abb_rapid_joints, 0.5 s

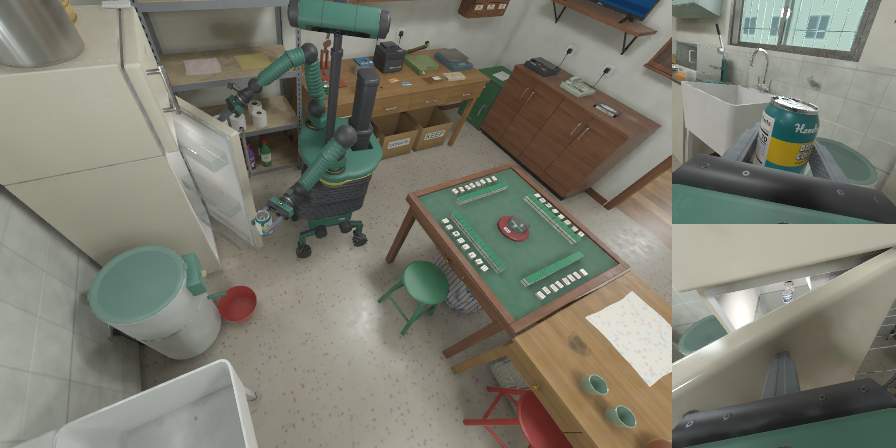R joints -18 4 -7 115 19 6 -20, 609 -80 251, 81 18 -56, 23 -97 0, 0. L joints 86 36 48 133 -4 -63 156, 494 572 180, 79 61 -7, 62 -79 0, 65. Torso joints 493. Base. Camera 473 1289 1142, -24 -55 -80, -95 29 9
T_ROB_R: MoveAbsJ [-18.2,3.6,-7.2,115.1,19.1,5.8,-19.8], vmax, fine, tool0;
T_ROB_R: g_MoveTo 0.0;
T_ROB_L: MoveAbsJ [86.4,35.7,48.3,133.2,-4.3,-62.7,155.6], vmax, fine, tool0;
T_ROB_L: g_MoveTo 65.5;
Set_torso [492.9];
Set_base [0.0,0.0,0.0];

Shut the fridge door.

T_ROB_R: MoveAbsJ [-22.1,17.7,-7.0,102.1,19.5,-2.6,-16.4], vmax, fine, tool0;
T_ROB_R: g_MoveTo 0.3;
T_ROB_L: MoveAbsJ [86.5,35.5,48.4,133.3,-4.3,-62.7,155.7], vmax, fine, tool0;
T_ROB_L: g_MoveTo 55.6;
